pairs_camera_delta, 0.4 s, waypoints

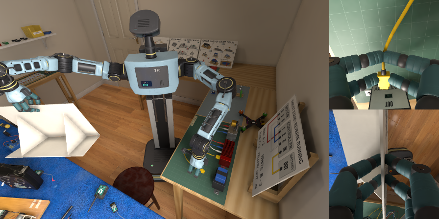R -629 -3 743, 8 66 74, 2 -75 66, 0, tips 19 -6 130, 19 6 130, -19 6 130, -19 -6 130. L 172 320 813, 8 78 62, 57 -55 61, 0, tips 19 5 109, 19 -6 109, -19 -14 108, -19 13 107. Base. Camera 800, -8 -78 -62

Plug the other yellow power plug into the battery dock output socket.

R: position x=+0 y=-1 z=-1 rotation rx=+0.0 ry=+0.0 rz=+0.1 thumb thumb_x=+0 thumb_y=+28 thumb_z=-20 index index_x=+0 index_y=-40 index_z=-37 middle middle_x=+0 middle_y=-40 middle_z=-37 ring ring_x=+0 ring_y=+41 ring_z=-40 | L: position x=+10 y=+15 z=+7 rotation rx=-0.8 ry=-4.9 rz=-3.9 thumb thumb_x=+0 thumb_y=-14 thumb_z=-14 index index_x=+0 index_y=+20 index_z=-21 middle middle_x=+0 middle_y=+19 middle_z=-17 ring ring_x=+0 ring_y=-19 ring_z=-17
